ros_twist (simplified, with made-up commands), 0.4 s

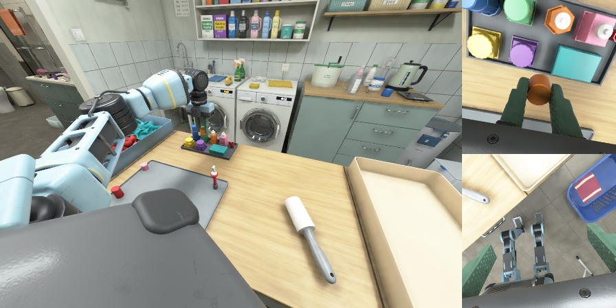R 388 -191 343, 0 0 -100, 0 -100 0, 110. L 504 607 128, 0 -1 -100, 45 -89 1, 26. Base. Head 47 38. Camera 176 63 473, 53 58 -62, 73 -68 0

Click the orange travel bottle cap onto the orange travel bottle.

right_twist: {linear: {x: 0.000, y: 0.000, z: 0.000}, angular: {x: 0.00, y: 0.00, z: 0.00}}
right_gripper: {position: 0.110}
left_twist: {linear: {x: 0.143, y: 0.043, z: -0.007}, angular: {x: 0.00, y: 0.00, z: 0.00}}
left_gripper: {position: 0.001}
cmd_vel: {linear: {x: 0.000, y: 0.000}, angular: {z: 0.000}}
head: {pan: 0.00, tilt: 0.00}
